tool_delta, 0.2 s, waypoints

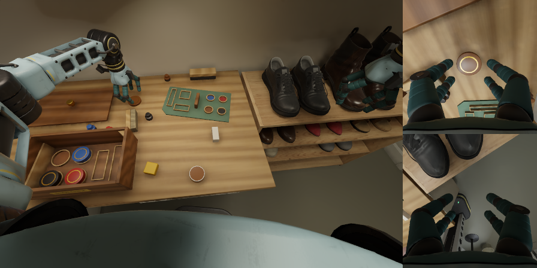R 451 353 318, 0 100 0, 92 0 -40, 57, tips 19 -37 130, 19 36 131, -19 36 131, -19 -36 131. L -304 503 489, -1 100 0, 22 0 98, 58, tips 19 37 131, 19 -37 131, -19 -37 131, -19 36 131. Base. Camera 1348, 0 87 50, 100 0 0

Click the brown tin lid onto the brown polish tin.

R500500500499498500500t501500500i500500500m500500500r500499500 L500498508500500500499i500500500m500501500r500500500 B500500500
